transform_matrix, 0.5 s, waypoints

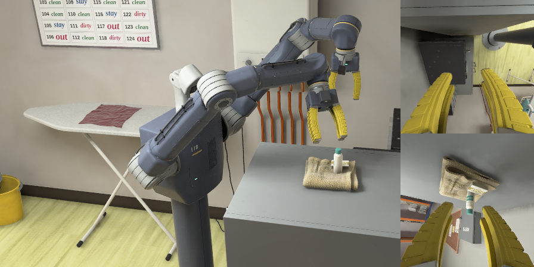R 611 4 110, 49 -49 -72, 71 71 0, 60. L 520 289 127, 0 0 -100, -90 -43 0, 60. Camera 1333 -1443 946, -58 68 -44, 78 62 -8
right matrix: -0.510 0.709 0.487 0.611 0.512 0.705 -0.491 0.004 -0.691 -0.001 -0.723 0.110; gripper: 0.060
left matrix: 0.428 -0.904 -0.001 0.520 -0.904 -0.428 0.005 0.289 -0.005 -0.001 -1.000 0.127; gripper: 0.060

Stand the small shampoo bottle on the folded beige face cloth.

right matrix: -0.621 0.706 0.340 0.568 0.619 0.708 -0.340 -0.011 -0.481 -0.001 -0.877 0.166; gripper: 0.059
left matrix: 0.421 -0.907 -0.005 0.520 -0.907 -0.421 0.002 0.289 -0.004 0.004 -1.000 0.127
